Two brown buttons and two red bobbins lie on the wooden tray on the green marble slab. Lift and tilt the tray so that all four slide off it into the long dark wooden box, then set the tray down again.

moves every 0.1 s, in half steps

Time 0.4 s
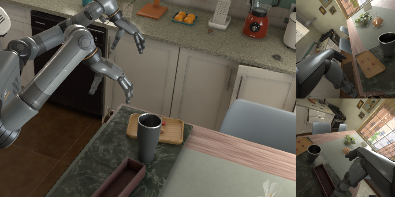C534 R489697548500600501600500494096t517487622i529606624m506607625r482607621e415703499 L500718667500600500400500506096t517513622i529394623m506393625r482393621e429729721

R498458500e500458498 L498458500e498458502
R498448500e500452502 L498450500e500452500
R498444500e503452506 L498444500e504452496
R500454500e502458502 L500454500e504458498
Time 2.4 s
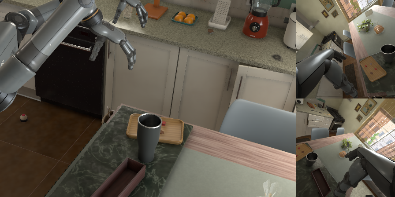C534 R488667548500600501600500494096t517487622i529606624m506607625r482607621e414672499 L500689666501600500400501506096t517510623i529397624m506396625r482396621e429698722

L507538473499502494500t500490501i499512501m500512500r501512500e485502512
L512556463499502490500t500488500i499512500m500512500r501512500e489514509
L516574458499502490500t500489500i499511500m500512500r501512500e495530507
Re500498500 L516586458499502490500t500488500i499511500m500512500r501512500e498546502
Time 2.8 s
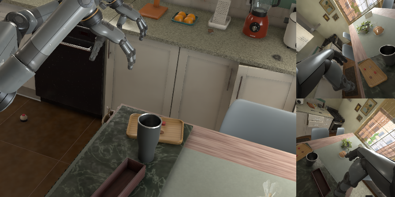C534 R488667548500600501600500494096t517487622i529606624m506607625r482607621e414671499 L503700659507600500400507507070t517497624i527411625m506410625r484411621e427701723

L512594463499502490500t500486500i499512500m500512500r501512500e498558500
L511598467499502490500t500488500i499511500m500512500r501512500
L509596471499502490500t500490500i499511500m500512500r501511500
L507598475499502492500t500492500i500505500m500505500r500505500
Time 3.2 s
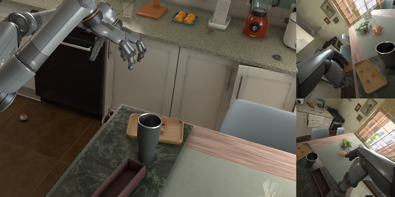C534 R489667548500600501600500494096t517487622i529606624m506607625r482607621e414671499 L506721651514599499401514509040t517482624i526426625m506426625r485426621e426712723

L506600479499502494500t500498500i500504500m500504500r500504500
L504600483499502494500t500497500
L505602485499502494500t500497499i500504499
L505602487499502494500t501486497i499509498m500505499
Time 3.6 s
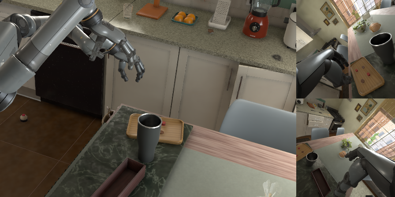C534 R488667548500600501600500494096t517487622i529606624m506607625r482607621e414671499 L507743647518598499402518510031t517478623i526430625m506429625r485430621e422723723

L503602490499502494500t500498500i500501500m500501500e481546496
L501602492499502494500t499503501i500497501e481540496
L501602494
L501602494500500496500m500499500
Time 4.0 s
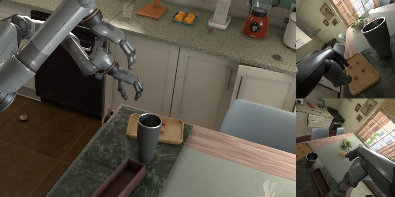C534 R488667548500600501600500494096t517487622i529606624m506607625r482607621e414672499 L508765645522598498403522511028t517476623i526431625m506431625r485430621e418733722

L502602496t500501500
L500602498500500496500
L500592498
L500580498e489530487
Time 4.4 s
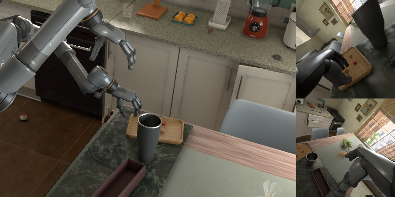C534 R488667548500600501600500494096t517487622i529606624m506607625r482607621e414672499 L508789644524597498404524511030t517477624i526430625m506430625r485430621e414743718

L500556500
L500532500
L498514500
hold
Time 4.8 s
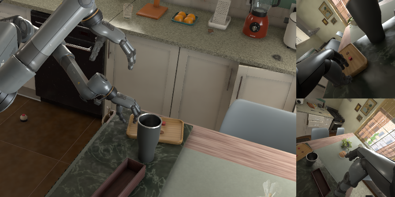C534 R489667548500600501600500494096t517487622i529606624m506607625r482607621e414672499 L508796644524597498404524511030t517477624i526430625m506430625r485430621e413746717

hold
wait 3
L500504500
L498508502
L496510500
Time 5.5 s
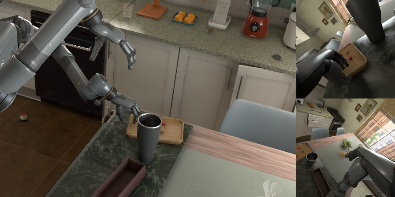C534 R488667548500600501600500494096t517487622i529606624m506607625r482607621e414672499 L508796644524597498404524511030t517477624i526430625m506430625r485430621e413747717

L498510500498498500500
L498512500
L500510500500500500500
L500510500
